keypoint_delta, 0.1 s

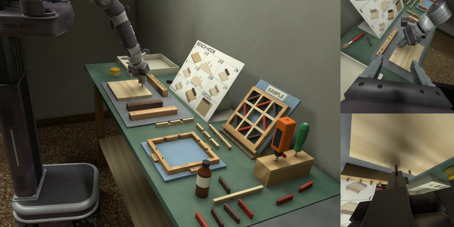R -110 574 1488, 19 86 48, -93 0 37, 6. L -205 393 1614, 46 74 -49, -72 -1 -69, 75. Base. Camera 637, 3 45 89, 100 -6 0

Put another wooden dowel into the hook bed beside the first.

R499506500495500502506500498 L500500500 B500500500
